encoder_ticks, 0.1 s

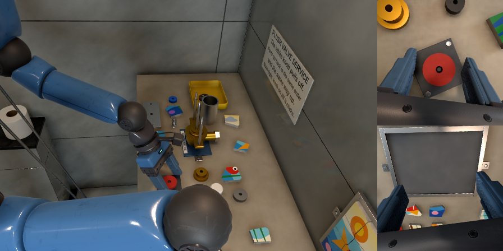R joints 24 -11 125 0 -114 -24, 327 -324 198, 0 0 -100, 0 100 0, 94. L joints -31 -12 90 7 -48 167, 388 5 30, 38 -33 -87, -66 -75 0, 63. Torso joints 827. Base. Camera 253 -473 722, 25 68 -69, 96 -29 6
2318,1917,3472,2048,756,1778,94,1690,1911,3067,2124,1502,3951,63,827,0,0,2048

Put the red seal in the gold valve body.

2318,1917,3472,2048,756,1778,94,1690,1910,3067,2124,1502,3950,32,827,0,0,2048
